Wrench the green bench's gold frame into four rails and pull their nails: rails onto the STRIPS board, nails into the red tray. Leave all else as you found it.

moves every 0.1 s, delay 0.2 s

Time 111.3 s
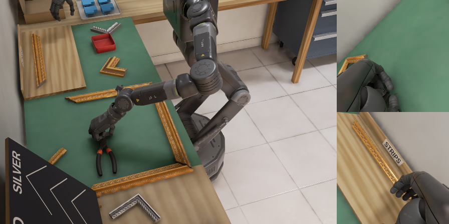C543 R368741685500600500426500433061t515509624i521585625m504584625r487585622l472587609e441689757 L432778511500600500599500516001t517465607i518441608m507456574r490459566l479461560e530702510

Lt500498500i500505500
Lt500497500i500505500
Lt500497500i500503500
Lt500496500
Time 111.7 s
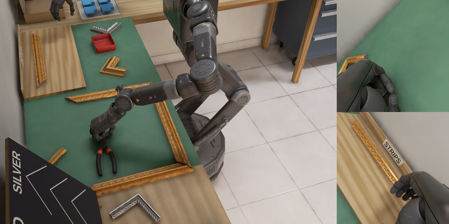C543 R368741685500600500426500433061t515509624i521585625m504584625r487585622l472587609e441689757 L432778511500600500599500516000t517463607i519447608m507456574r490459566l479461560e530702510

Lt500495500
Lt500499499i500501499
Lt501498498i501504498m500500498r500500498l500499498
Lt501497497m500500497r500500497l500500497
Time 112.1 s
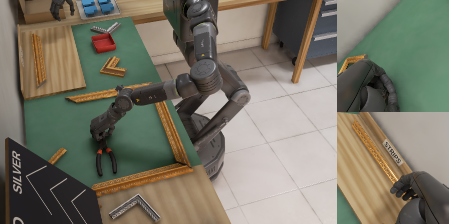C543 R368741685500600500426500433061t515509624i521585625m504584625r487585622l472587609e441689757 L433778511500600500599500516000t517460607i519448608m507456574r490459566l479461560e530702510

Li501505498m500500497
L500499502i500503499m500500497r499500497l500500497
L500499505t500498498i500502499m500500497r499500497
L499499508m500500497
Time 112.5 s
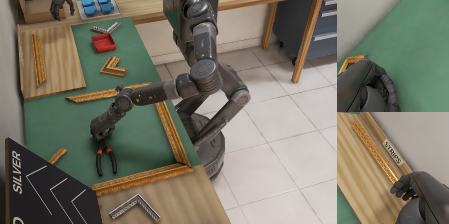C543 R368741685500600500426500433061t515509624i521585625m504584625r487585622l472587609e441689757 L432778511500600500599500516000t518461607i520449607m507456571r491460563l479461557e530702510

L499499508r500499498l500499499
L500498508r500499499
L500497506
L500495505m500500501
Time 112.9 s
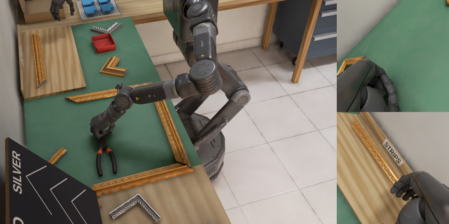C543 R368741685500600500426500433061t515509624i521585625m504584625r487585622l472587609e441689757 L432778514500600500599500516000t517462606i519450607m507456567r490459560l478460554e529703510

L500492504
L500490502
L501490501
L501489501
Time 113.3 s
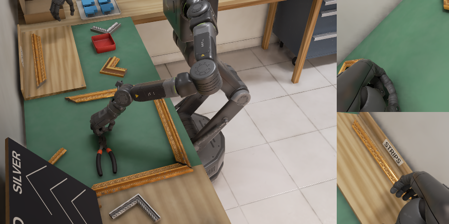C543 R368741685500600500426500433061t515509624i521585625m504584625r487585622l472587609e441689757 L432776516500600500599500516000t517462606i519450607m507456568r490459560l478460554e530702510

L500486501
L500482501
L500478501
L501480500
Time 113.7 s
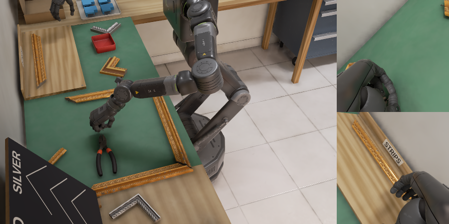C543 R368741685500600500426500433061t515509624i521585625m504584625r487585622l472587609e441689757 L432771516500600500599500516000t517462606i519450607m507456568r490459560l478460554e531701510

L501489500
hold
L500499501
hold
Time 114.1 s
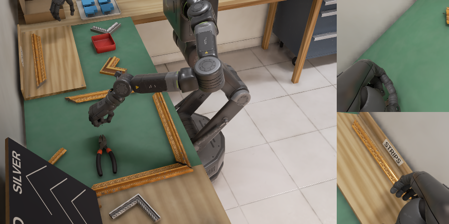C543 R368741685500600500426500433061t515509624i521585625m504584625r487585622l472587609e441689757 L432765516500600500599500516000t517462606i519450607m507456568r490459560l478460554e532699510

L499499509500502500500
L497498531500505500500
L495498550500507500500
L495498558500508500500
L495498559500509500500e481505501
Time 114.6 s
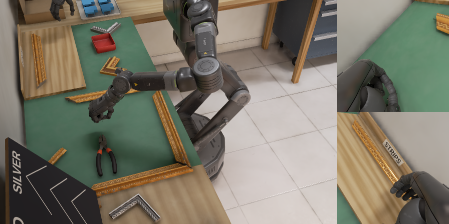C543 R368741685500600500426500433061t515509624i521585625m504584625r487585622l472587609e441689757 L431765525500600500599500511000t517462606i519450607m507456568r490459560l478460554e531700510

L494497558500509500500e476505502
L494497557500508500500e474507503
L494498557501508500500
L495498557501509500500
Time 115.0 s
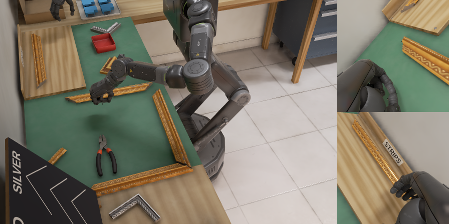C543 R368741685500600500426500433061t515509624i521585625m504584625r487585622l472587609e441689757 L429764549500600500600500499000t517462606i519450607m507456568r490459560l478460554e523702511

L495497557500509500500
L495497558500509500500
L494498558500508500500e459510516
L495498557500508500500
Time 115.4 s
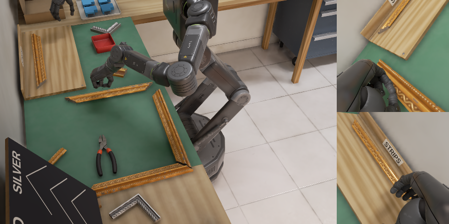C543 R368741685500600500426500433061t515509624i521585625m504584625r487585622l472587609e441689757 L426763573500600500599500486000t517462606i519450607m507456568r490459560l478460554e510707514

L495497557500508500500
L495498557500509500500
L494498557500509500500
L495498557500508500500e459506533
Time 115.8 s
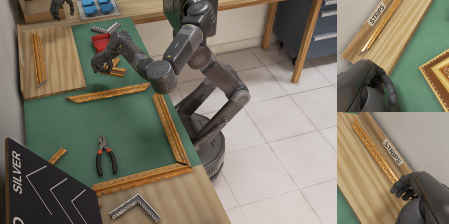C543 R368741685500600500426500433061t515509624i521585625m504584625r487585622l472587609e441689757 L424763598500600500597500474000t517462606i519450607m507456568r490459560l478460554e492712522

L496497557501508500500e461503536
L495496556501509501500
L495497556500509501500
L495498557500508500500
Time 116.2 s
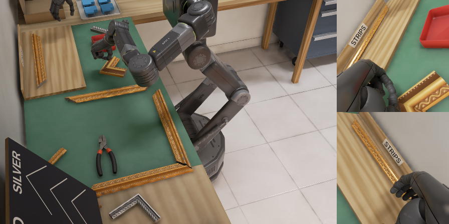C543 R368741685500600500426500433061t515509624i521585625m504584625r487585622l472587609e441689757 L421762622501600500593499463000t517462606i519450607m507456568r490459560l478460554e475715537

L495497556500508500500
L495497557501509501500e475499546
L496497556501509501500
L496497557501508500500
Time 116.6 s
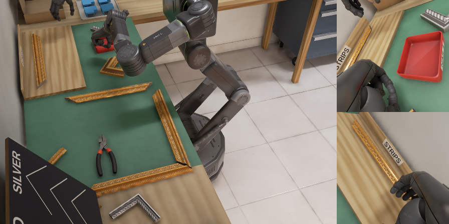C543 R368741685500600500426500433061t515509624i521585625m504584625r487585622l472587609e441689757 L419762647501600499587499451000t517462606i519450607m507456568r490459560l478460554e462717555

L495497556500508500500
L496497548500507501500t500496499i500502499
L499498527t501496498m500500499
Li501503499r500499499
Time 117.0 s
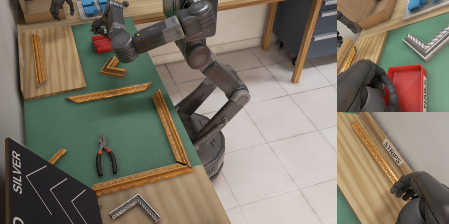C543 R368741685500600500426500433061t515509624i521585625m504584625r487585622l472587609e440689757 L417761670501600499581499441000t517462606i519450607m507456568r490459560l478460554e454716576

L501499497501500500500m500500498l501500499
Lt500497498i500502499m500500499
Lt500497499
Lm500500501r500500501l500500501
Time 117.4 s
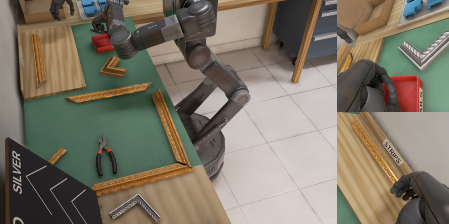C543 R368741685500600500426500433061t515509624i521585625m504584625r487585622l472587609e440689757 L417761674500600500579500439000t518461606i520450607m507456567r490458559l479460554e453716582

hold
L503507500
L505517499e502506501
L505522499
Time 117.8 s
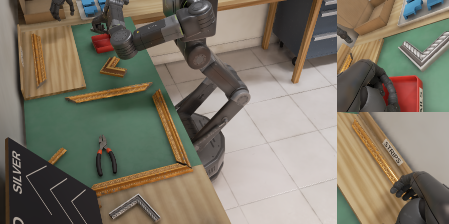C543 R368741685500600500426500433061t515509624i521585625m504584625r487585622l472587609e440689757 L416761675500600500579500439000t517461606i519450607m507456567r490458560l478460554e453716582

L502521499500500501500
L502521499m499500501
L501519499
L501513499
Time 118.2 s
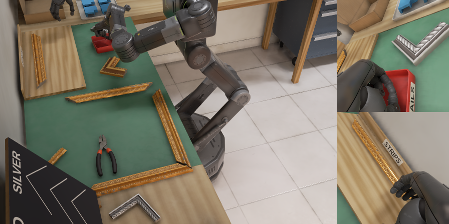C543 R368741685500600500426500433061t515509624i521585625m504584625r487585622l472587609e440689757 L418770675500600500579500439000t517461607i519449608m507456567r490458560l478460555e455720582

L501505500
hold
hold
hold
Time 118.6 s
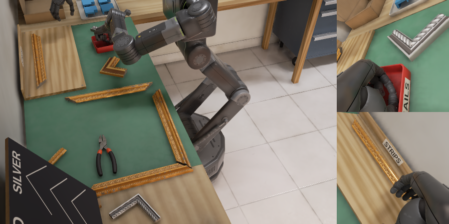C543 R368741685500600500426500433061t515509624i521585625m504584625r487585622l472587609e440689757 L418775675500600500579500439000t517461607i519449608m506456568r490458560l478460555e456723582

hold
L501498499
hold
L501498498
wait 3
Lt500498499i500500499m500500502r500500502l500500502
Lt500500499i500498500m500501503r500502503
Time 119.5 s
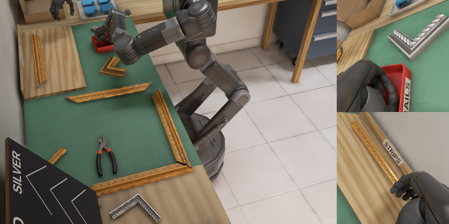C543 R368741685500600500426500433061t515509624i521585625m504584625r487585622l472587609e440689757 L418775674500600500579500439000t517461607i519449608m506456568r490458560l478460555e456723582

Lt500505500i499494500m500500505r500502503
Lt500510501i498489501m500501503r500501503l500500502
Lt500508500i499491500m500500502
Lt500503500m500499502r500500502
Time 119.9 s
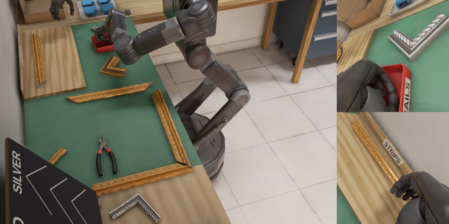C543 R368741685500600500426500433061t515509624i521585625m504584625r487585622l472587609e440689757 L418775674500600500579500439000t517463606i519445607m506457572r490460564l478460557e456723582

Ll501500501
hold
L501495500l500501501
L502485500l500501501
L502474500
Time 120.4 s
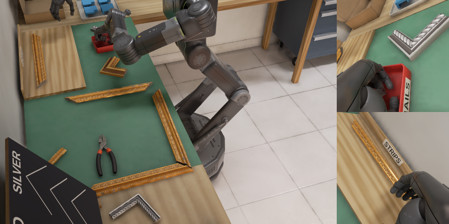C543 R368741685500600500426500433061t515509624i521585625m504584625r487585622l472587609e440689757 L418775674500600500579500439006t517468606i518437608m506456574r490460566l479460559e456723582

L501466499
L501462499e492478500
L501460499
L501466500
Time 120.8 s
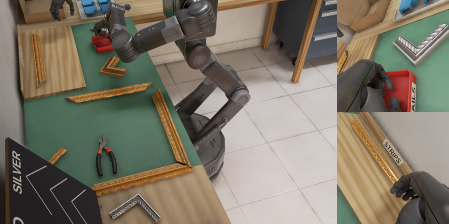C543 R368741685500600500426500433061t515509624i521585625m504584625r487585622l472587609e440689757 L418766674500600500579500439007t517468606i518437608m506456574r490460566l478461559e454719581

L502482500
hold
L501498499
hold
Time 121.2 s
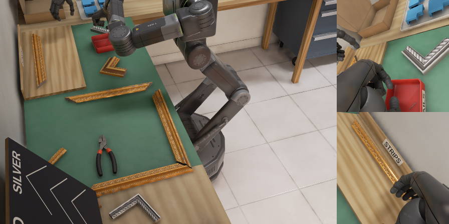C543 R368741685500600500426500433061t515509624i521585625m504584625r487585622l472587609e440689757 L418753675500600500579500439007t517468606i518437608m506456574r490460566l478461559e452712581

Lt500501500i500499501
Lt501506507i499493509m500499506r500500503
Lt500520516i497478517m499493528r500502518l501502510
Lt500532517i501465515m498466546r498482545l500495533
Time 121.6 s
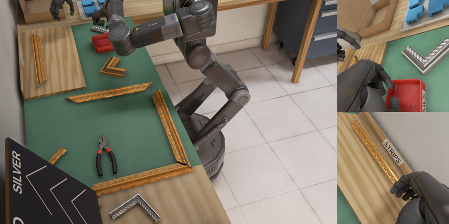C543 R368741685500600500426500433061t515509624i521585625m504584625r487585622l472587609e440689757 L418753674500600500579500439007t517468606i518437608m506456574r490460566l478461559e452712581

Lt498534508i501469505m498444540r496445551l496466547
Li504483499m499447520r498441533l491438531
Lt498511498i503493498m500473502r500459508l493447509
Lt499505499m500489499r501481498l499473495
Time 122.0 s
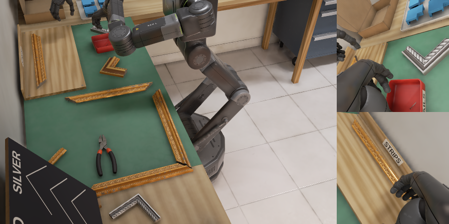C543 R368741685500600500426500433061t515509624i521585625m504584625r487585622l472587609e440689757 L418753674500600500579500439073t517501625i518401626m504424622r488441615l478454597e452712581

Li501499500r500489498l500489494
hold
hold
R506502491500513500500 L504499472500498500500l501500500
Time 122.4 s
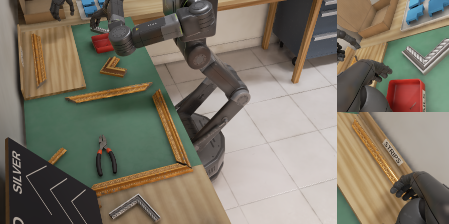C543 R368741685500600500426500433061t515509624i521585625m504584625r487585622l472587609e440689757 L418753674500600500579500439096t515512623i521394624m504394625r488396622l472400605e452712581

R511506483500527500500 L506498445500496500500l501501501
R515507477501534500500 L507497429500494500500e518499439
R514507476500535500500 L508497429500494500500l500499500e522496440
R513508478500535501500 L508498430500494500500e527496443
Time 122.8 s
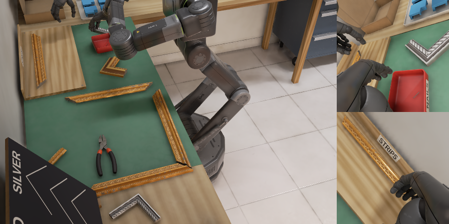C543 R370743683500600500415500447061t515509624i521585625m504584625r487585622l472587609e439689756 L418753664500600500581500441096t515512623i521394624m504393625r488393622l472397603e454713571

R513509480500535500500 L508498432500494499500e533498444
R513507480499535500500 L508497431500494499500e538495447
R513507480500535500500 L508497431499494500500e542493450
R514508479500536500500 L508498430499494500500e546491453
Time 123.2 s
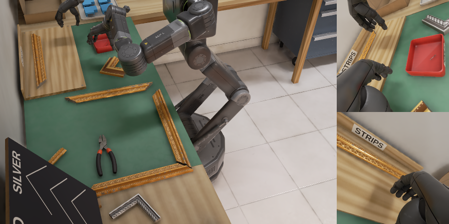C543 R375747673500600500400500495061t515509624i521585625m504584625r487585622l472587609e432690747 L421752634500600500586501449096t515512623i521394624m504393625r488393622l472397603e466712546

R514508478500535500500 L508498431500494500500e549491459
R513508478500535500500 L508497431500494500500e552489463
R513508479500535500500e484506451 L508497431500494500500e553488469
R514509479500535500500e487496451 L508498431500494499500e552487474
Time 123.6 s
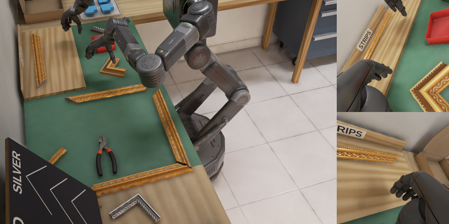C543 R380751665500600500410500544061t515509624i521585625m504584625r487585622l472587609e422692730 L424752605499600500590501457096t515512623i521394624m504393625r488393622l472397603e485708526

R513508480501535500500e490488451 L508498431500494499500e550487480
R513507480501535500500e494486452 L507497431499494500500
R512507481500533500500e497488455 L507497432499494500500
R508505488499522500500e499493471 L507498432500494500500
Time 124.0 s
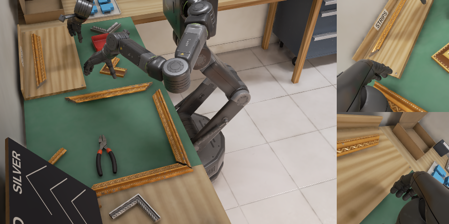C543 R385755655500600500443500582061t515509624i521585625m504584625r487585622l472587609e416692710 L426751576500600500594500465096t515512623i521394624m504393625r488393622l472397603e507703514

Re500497489 L507498433500494500500
R501499502 L507496433499494500500
R500499503500500500500 L507497437499495500500
L505498457500496500500
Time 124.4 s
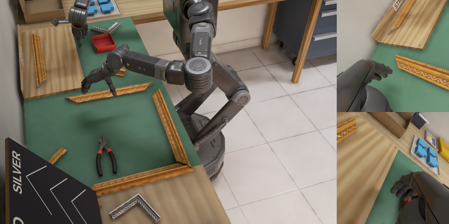C543 R389757650500600500473500596061t515509624i521585625m504584625r487585622l472587609e415688698 L429750546500600501596500473096t515512623i521394624m504393625r488393622l472397603e524698510

L502499484
R501500501 L500498499499500500500
L500498503
hold
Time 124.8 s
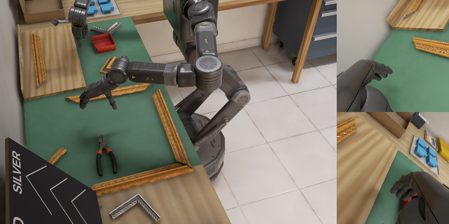C543 R389757650500600501473499596061t515509624i521585625m504584625r487585622l472587609e415688698 L431750528500600501598500479096t515512623i521394624m504393625r487393622l472397603e531697510

hold
L501499502
L500499503
L500499503
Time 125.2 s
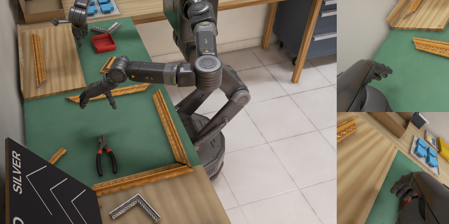C543 R389757650500600500473500596061t515509624i521585625m504584625r487585622l472587609e415688698 L431750528500600500598500478096t515512623i521394624m504393625r487393622l472397603e531697510

hold
hold
hold
B499503500
B497510500
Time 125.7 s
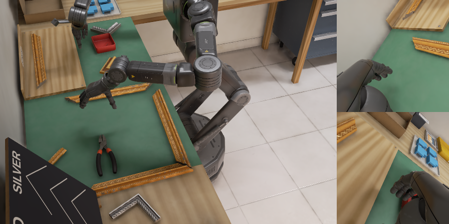C543 R389757650500600500473500596061t515509624i521585625m504584625r487585622l472587609e415688698 L430750529500600500598500478096t515512623i521394624m504393625r487393622l472397603e530697510

B493519500
B490527500
B487536501
B485543501
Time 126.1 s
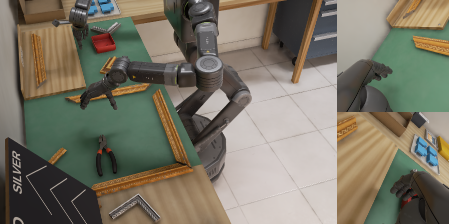C543 R390757647500600500473500596061t515509624i521585625m504584625r487585622l472587609e418688694 L432750526500600499598500478096t515512623i521394624m504393625r487393622l472397603e533697506

B483548500
B481553500
B480556501
B479558501
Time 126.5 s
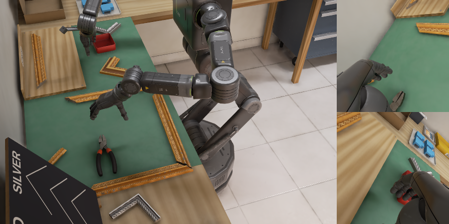C543 R402757632500600500472500596061t515509624i521585625m504584625r487585622l472587609e429688679 L444750510500600500598500478096t515512623i521394624m504393625r487393622l472397603e545697491

B479559501
B480558500
B480556500
B481553500
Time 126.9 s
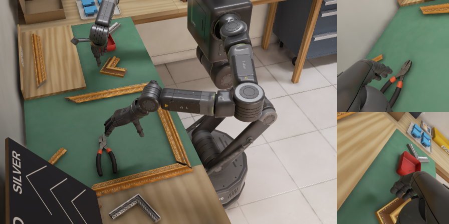C543 R419757610500600500472499596061t515509624i521585625m504584625r487585622l472587609e445688658 L461750489500600500598500479096t515512623i521394624m504393625r487393622l472397603e561697470

B483548501
B485542501
B488534501
B491527500
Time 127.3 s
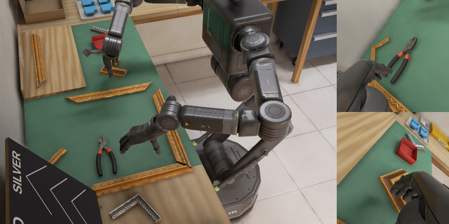C543 R433757590500600501472499596061t515509624i521585625m504584625r487585622l472587609e460688638 L476750469500600500598500479096t515512623i521394624m504393625r487393622l472397603e575697451

B494518500
B496509500
hold
hold
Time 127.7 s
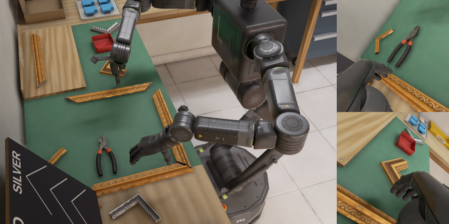C543 R441757580500600501472499596061t515509624i521585625m504584625r487585622l472587609e467688628 L484750459500600500598500479096t515512623i521394624m504393625r487393622l472397603e583697440

hold
hold
hold
hold
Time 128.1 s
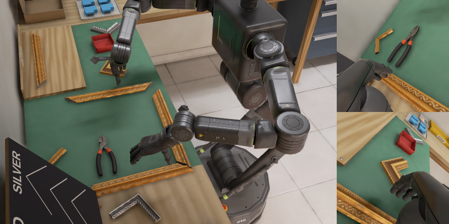C543 R441757580500600500472500596061t515509624i521585625m504584625r487585622l472587609e468688628 L484750459500600500598500479096t515512623i521394624m504393625r487393622l472397603e584697440

hold
R500499502
hold
hold
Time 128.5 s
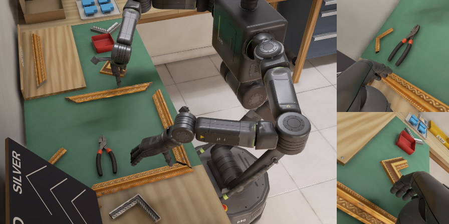C543 R442757579500600501472499596061t515509624i521585625m504584625r487585622l472587609e468688627 L484750458500600500598500479096t515512623i521394624m504393625r487393622l472397603e584697440

R502510499e500501494
R502522497e500503489
R502527496499501500500e500509488
R502526497e501511492
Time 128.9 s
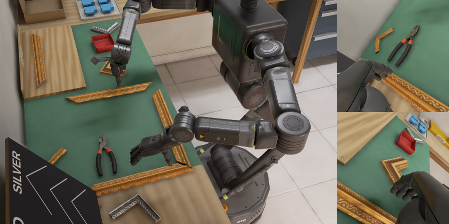C543 R442758579500600500472500596061t515509624i521585625m504584625r487585622l472587609e468688626 L484750459500600500598500479096t515512623i521394624m504393625r487393622l472397603e584697440

R502524499
R502522501
R501514502
R500504501500500500500
